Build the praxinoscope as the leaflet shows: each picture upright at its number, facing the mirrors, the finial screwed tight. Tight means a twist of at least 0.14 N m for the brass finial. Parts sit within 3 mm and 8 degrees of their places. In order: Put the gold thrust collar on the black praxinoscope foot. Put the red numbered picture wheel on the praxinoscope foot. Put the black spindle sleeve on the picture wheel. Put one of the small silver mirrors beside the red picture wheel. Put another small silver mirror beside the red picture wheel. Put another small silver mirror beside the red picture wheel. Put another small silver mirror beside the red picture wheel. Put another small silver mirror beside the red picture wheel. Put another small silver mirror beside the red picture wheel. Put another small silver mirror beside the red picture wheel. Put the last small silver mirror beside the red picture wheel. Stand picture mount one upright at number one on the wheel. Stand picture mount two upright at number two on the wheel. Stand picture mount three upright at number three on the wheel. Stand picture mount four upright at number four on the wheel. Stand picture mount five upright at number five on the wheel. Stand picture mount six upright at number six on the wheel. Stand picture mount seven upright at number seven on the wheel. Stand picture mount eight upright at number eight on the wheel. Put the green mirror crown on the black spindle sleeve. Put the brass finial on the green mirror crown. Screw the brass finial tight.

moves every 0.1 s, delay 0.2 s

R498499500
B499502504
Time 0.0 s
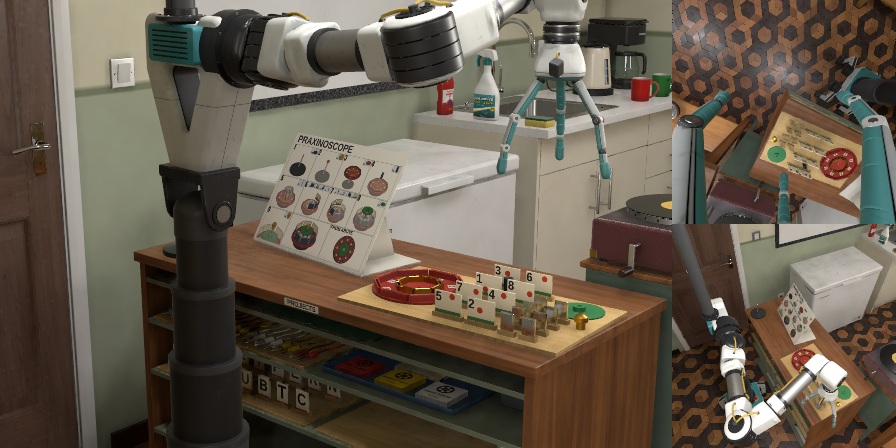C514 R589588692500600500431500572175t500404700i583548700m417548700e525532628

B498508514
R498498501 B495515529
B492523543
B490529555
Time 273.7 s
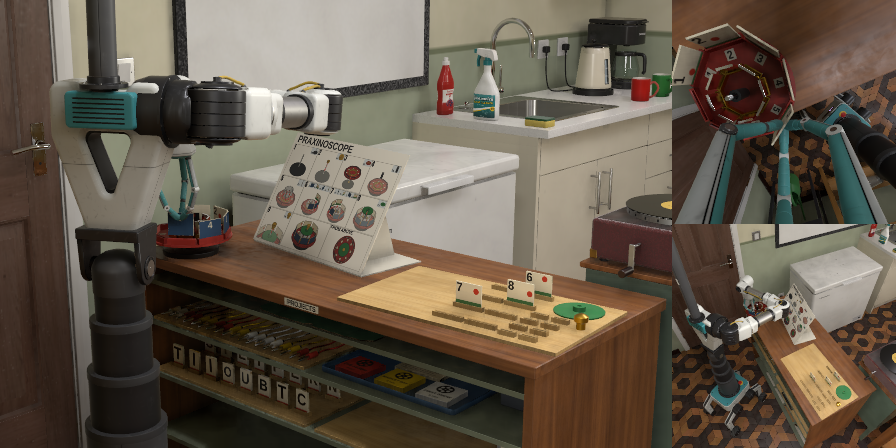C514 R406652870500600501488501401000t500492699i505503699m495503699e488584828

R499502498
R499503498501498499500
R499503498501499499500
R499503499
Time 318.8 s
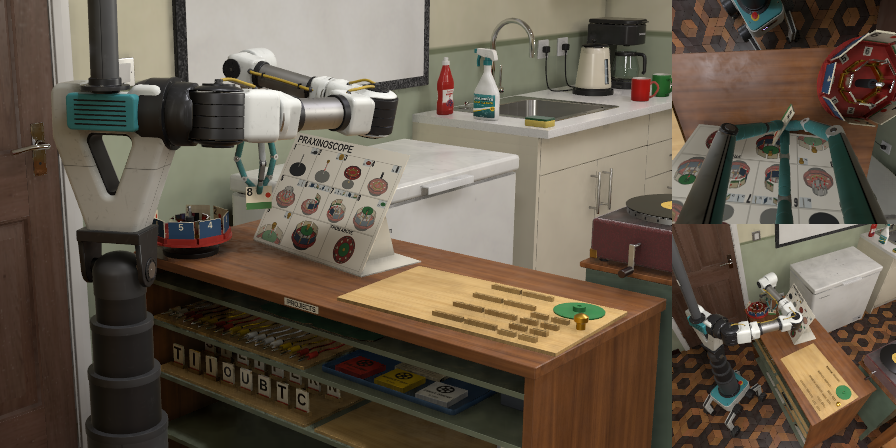C514 R450636873500600499472501596000t500493699i504504699m495504699e513581809

R427498545501486500500
R427498545501486500500e429492540
R427498545501486500500e424490536
R427498546501486500500e419490531
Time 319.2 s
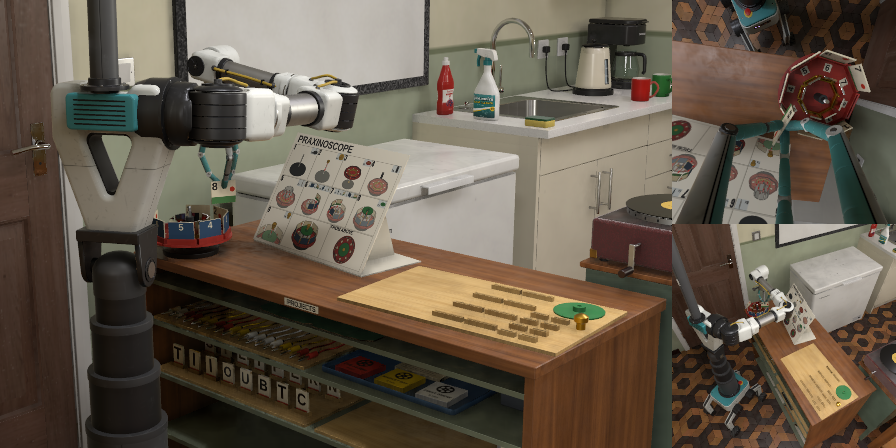C514 R428636888500600499457501590000t500493699i504504699m495504699e493580826

R431505543501487501500e420493525
R440517537502488501500
R456530527502491500500
R474539516
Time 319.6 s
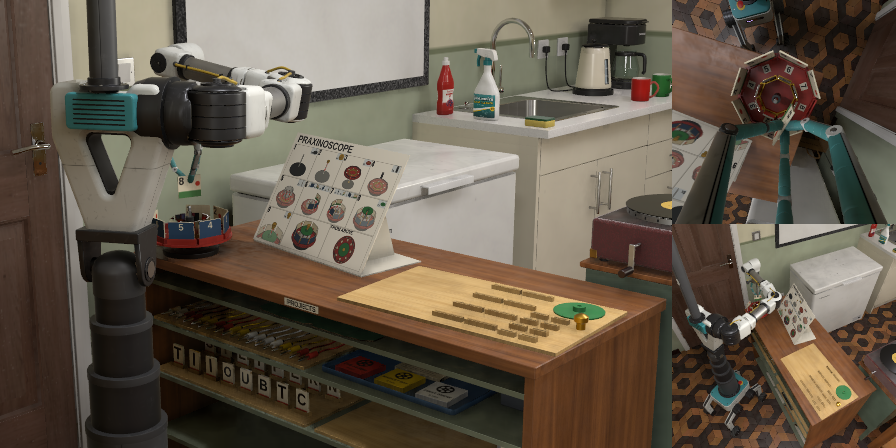C514 R406636903500600498444501583000t500493699i504504699m495504699e467577838

R488539506
R496531501
R499519499
R500510499
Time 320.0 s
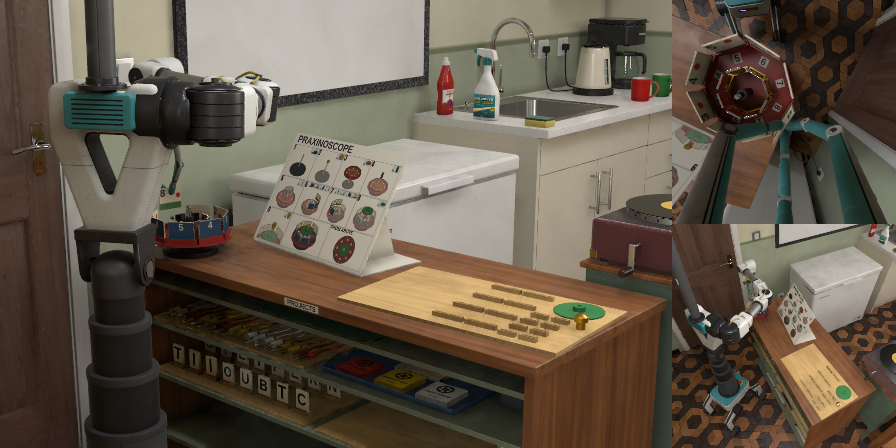C514 R395647911500600499438501578000t500493699i504504699m495504699e454581840

hold
R499502499
hold
hold
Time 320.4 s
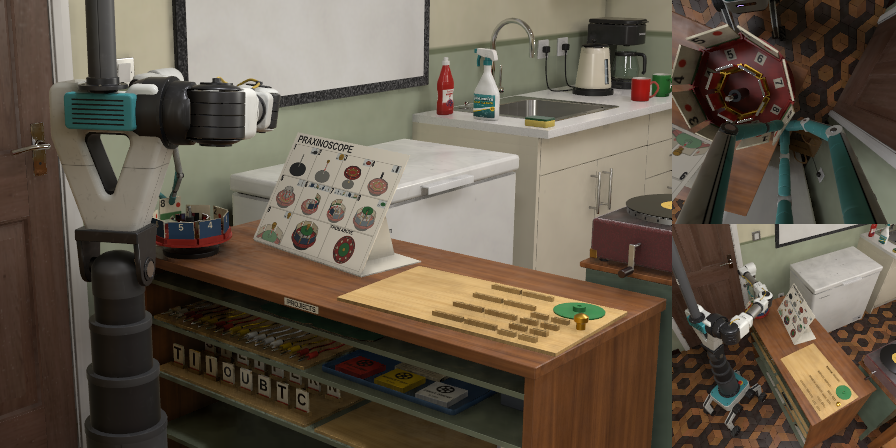C514 R395652911500600500438500578000t500493699i504504699m495504699e454584840

hold
hold
Rt500512496i487489493m514489493
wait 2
R499500499
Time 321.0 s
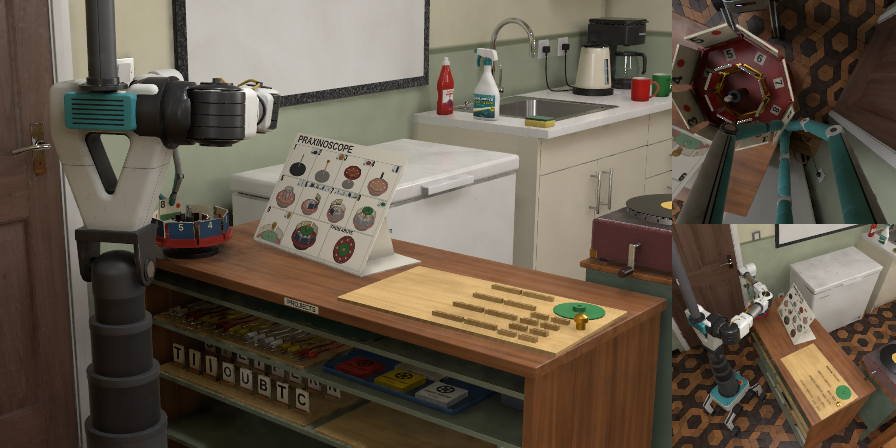C514 R395652911500600500438500578000t500493699i504504699m495504699e454584840

R499501499
R499502499
R499502499
R499503499
R499504499
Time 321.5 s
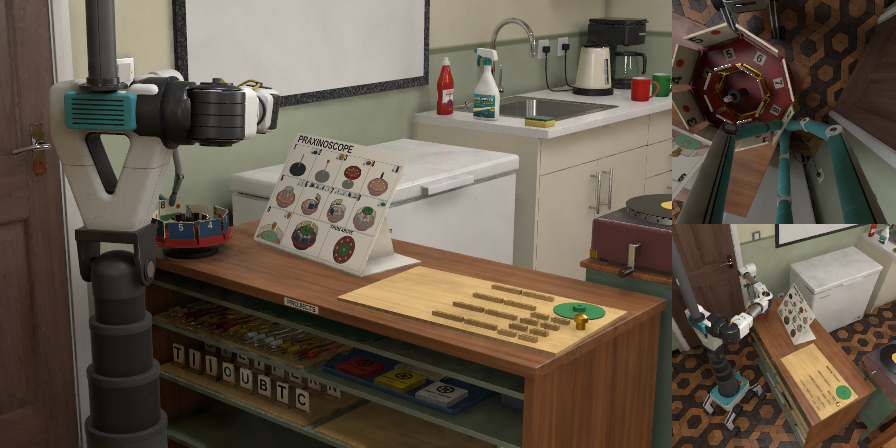C514 R395653911500600500438500578000t500493699i504503699m495504699e454584840

R499506499
R499507499
R499508499
R499508499
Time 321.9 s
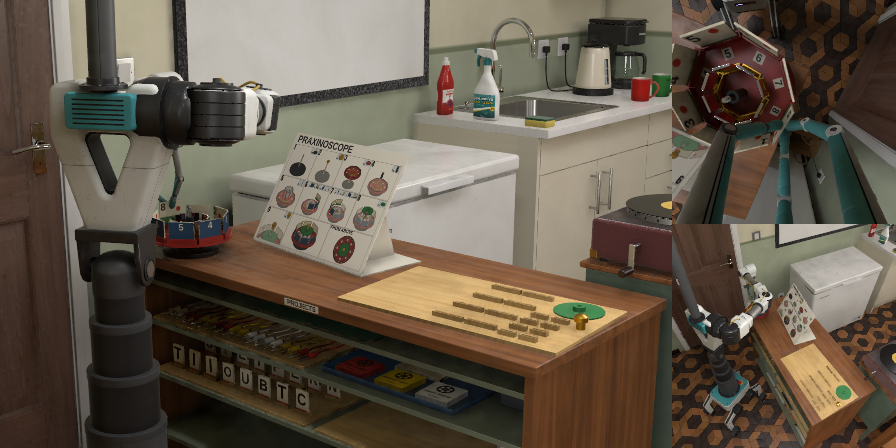C514 R395654911500600500438500578000t500493699i504503699m495504699e454585840

R499506499
hold
R499501499
hold
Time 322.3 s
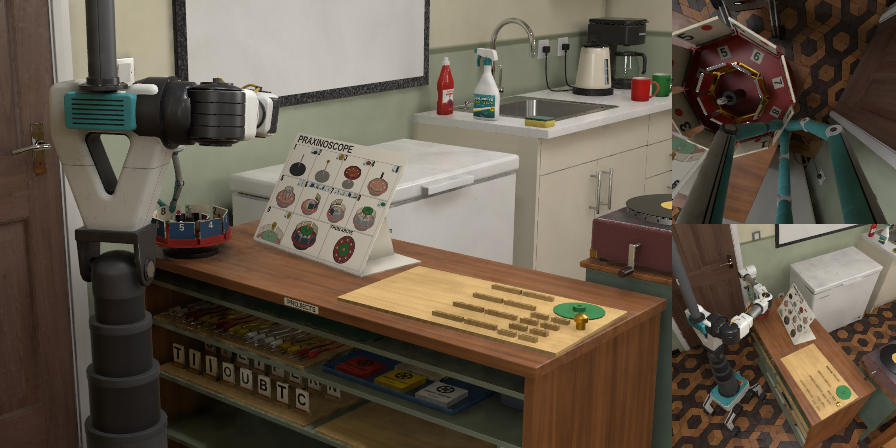C514 R395657911500600500438500578000t500493699i504503699m495504699e454587840

hold
hold
hold
Rt500506498i493495497m506495497
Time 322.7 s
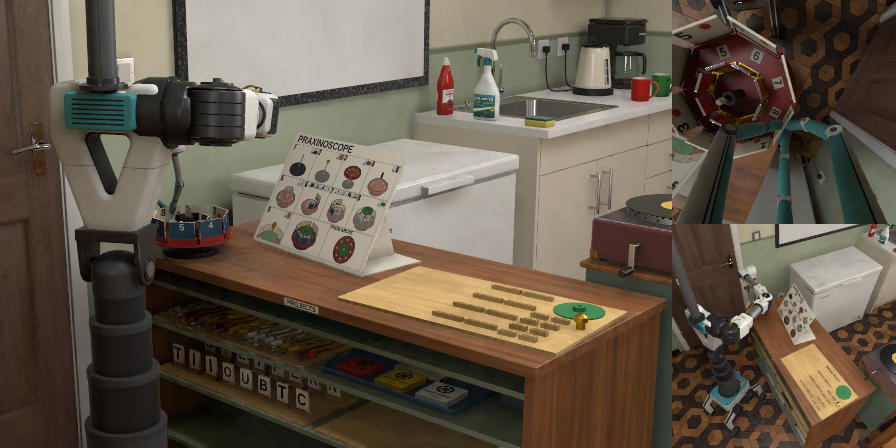C514 R395658911500600500438500578000t500493699i504503699m495504699e454587840

Rt500499500i500500501m500500501
R498499500i501500500m499500500
Rt500499500i501501500m499501500
R498499500499499499500t500499499i502501499m498501499
R499499499t500498500i502501500m498501500
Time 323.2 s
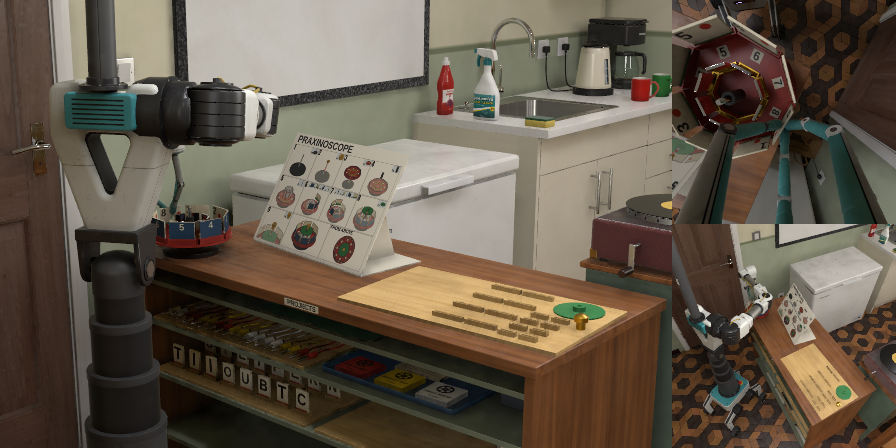C514 R395658911500600500438500578003t500491700i506504700m494504700e454587840

Rt500494500i506503500m494503500
R499499499500500500500t500495500i506503500
R499499499
Rm498500500
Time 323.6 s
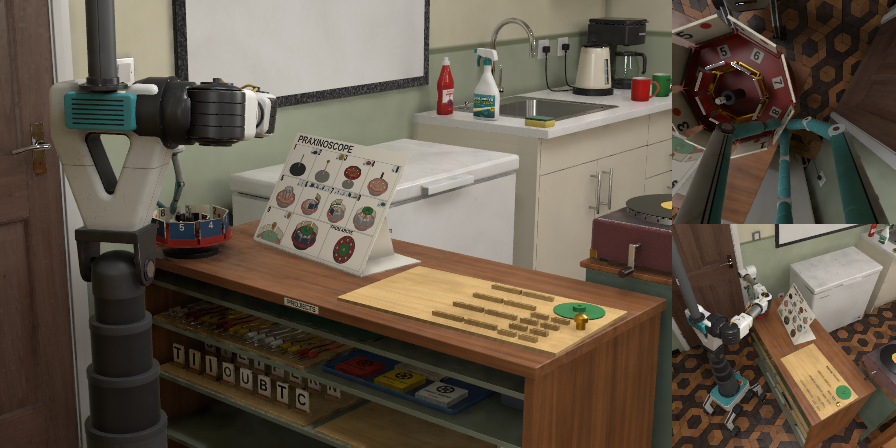C514 R395658911500600499437501578010t500487700i508506699m491506699e452587840

hold
hold
R498498500
hold
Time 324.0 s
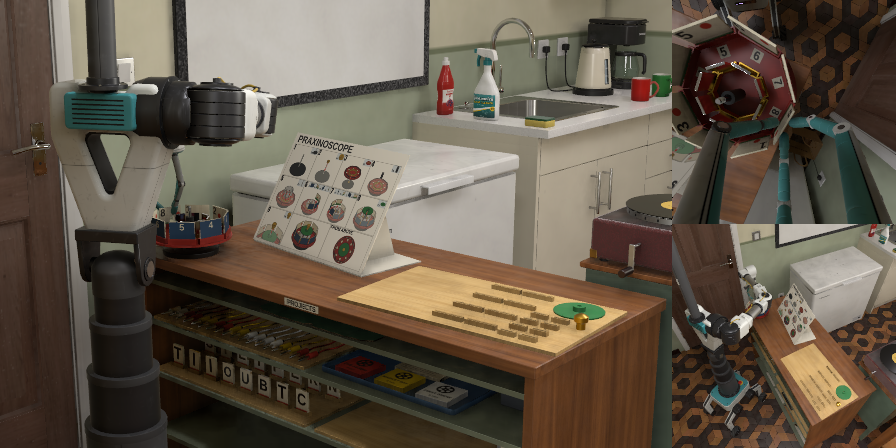C514 R394658911500600499437501578018t500484699i513508699m487508699e453587840

R498494500
R498488499
R499478499
R499467499e500481502
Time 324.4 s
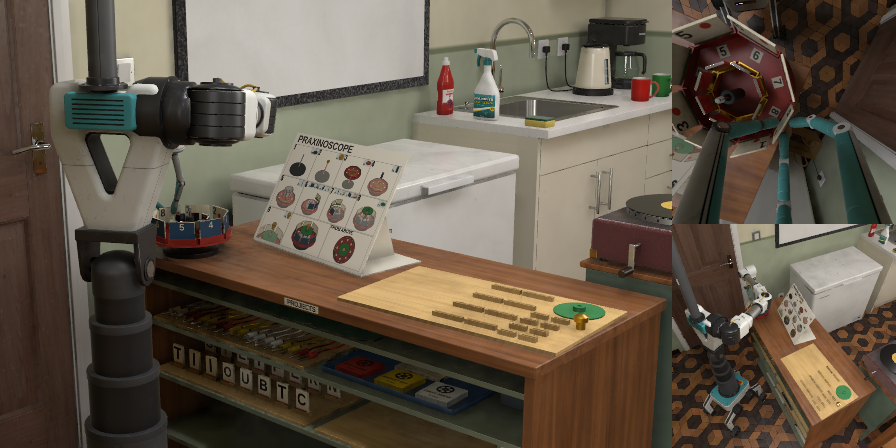C514 R394657911500600499437501578018t500484699i513508699m487508699e452587840

R500463499
R500469498
R500479497
R500489498500500500500
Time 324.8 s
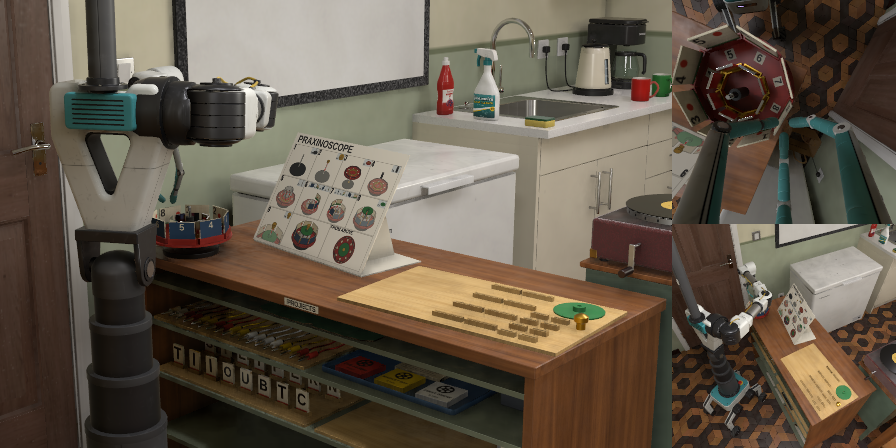C514 R394649911500600500437500578018t500484699i513508699m487508699e453582840

hold
R499497499
hold
hold
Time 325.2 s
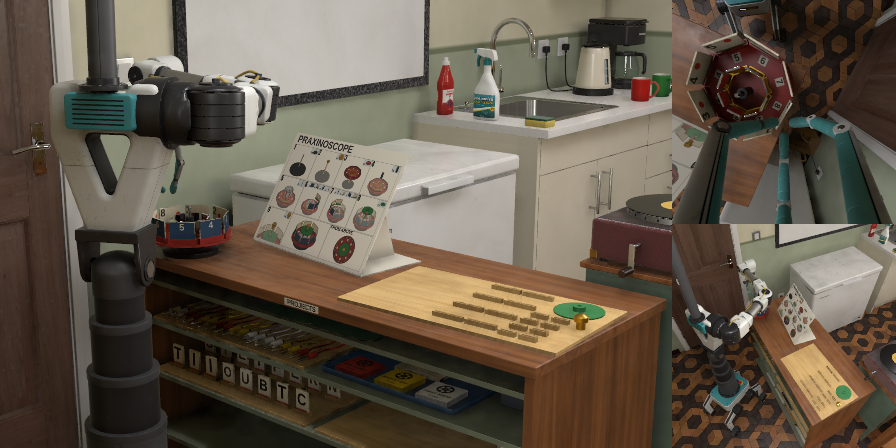C514 R395644911500600500437500578018t500484699i513508699m487508699e453579840

B500498500
B497491500
B493481500
B490475500
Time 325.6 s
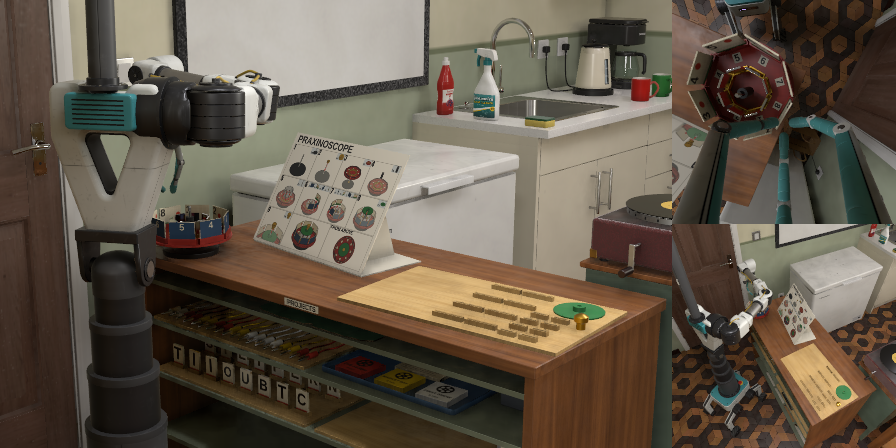C514 R395644911500600499437501578018t500484699i513508699m487508699e454579840

B492479500
hold
hold
hold
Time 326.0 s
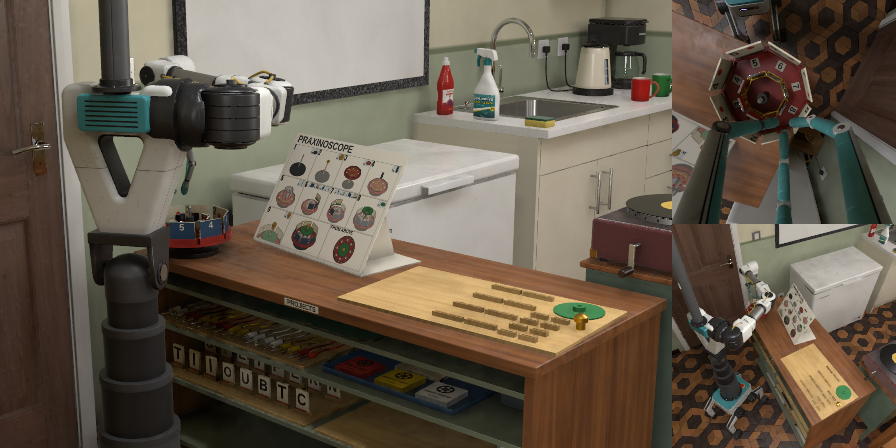C514 R404643905500600500437500578018t500484699i513508699m487508699e462579835

hold
hold
hold
hold
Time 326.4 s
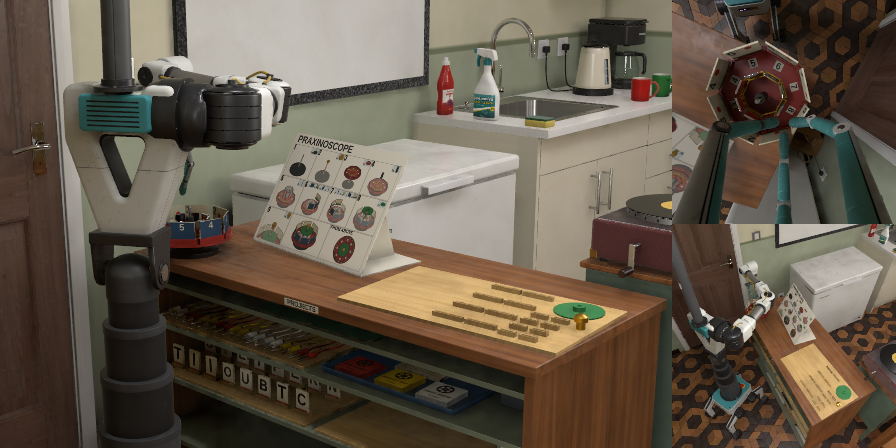C514 R401644906500600499437501578018t500484699i513508699m487507699e460579835

hold
hold
hold
hold
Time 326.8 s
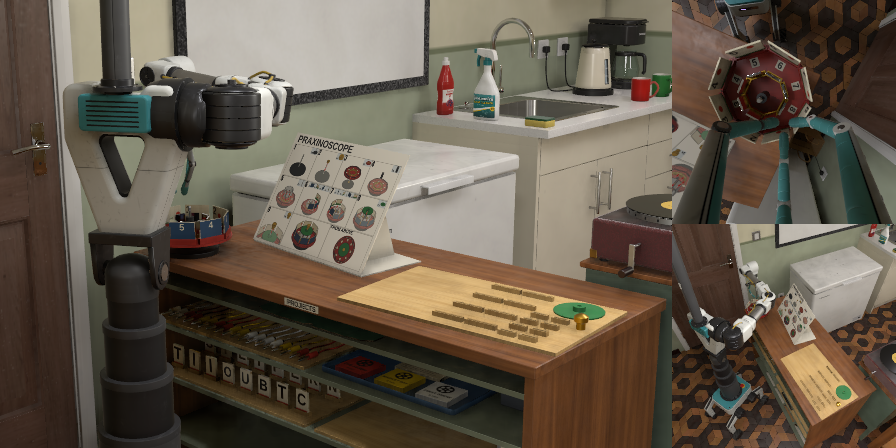C514 R402644905500600500437500578018t500484699i513508699m487507699e461579835

R504497496500501500500t500495500i505502500m495503500
R510495491500503500500t500490500i510505500m491505500
R523495483500505500500
R535497476500508500500
R549499467500511500500
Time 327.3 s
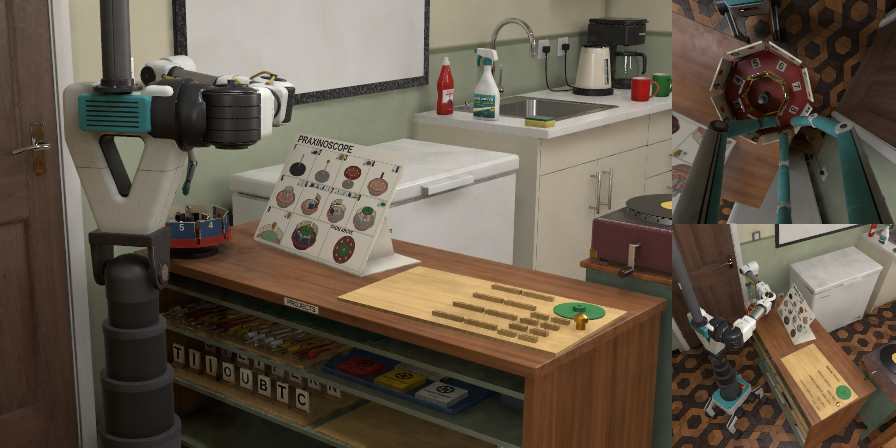C514 R403643905500600500438500578029t500479699i518510699m482510699e463579835

R560500459500514500500e574509476
R567501454500516500500e579509469
R571501451500516500500e578507463
R571502451499516500500
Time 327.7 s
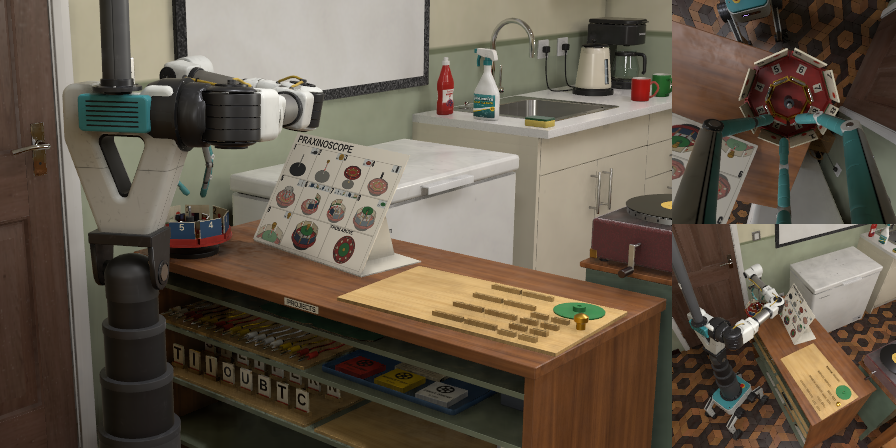C514 R417643896500600500447500585039t500474699i523513699m478513699e481582830

R571502452499516500500
R571502452499517500500
R571502452499517499500
R572502452499517499500
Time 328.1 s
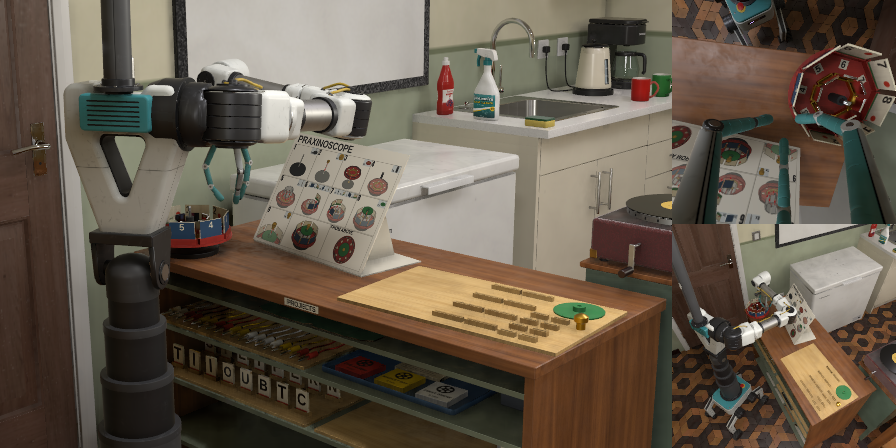C514 R439644880499600501462499593039t500474699i523513699m478513699e505584817

R572502452499517499500e555498437
R572502453499517500500
R571502453499516500500
R571502453499516500500
